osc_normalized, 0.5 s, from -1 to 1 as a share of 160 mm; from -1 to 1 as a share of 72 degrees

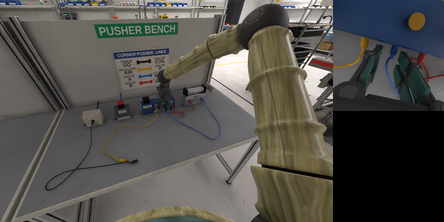R 829 -190 885, 1 0 -100, 6 -100 0, 34. Base. Camera 135 -21 1427, 75 -20 -63, -25 -97 0

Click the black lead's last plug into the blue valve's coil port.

[-0.383, 0.283, 0.209, 0.058, -0.247, -0.207, 0.39, 0.000, 0.000, 0.000]
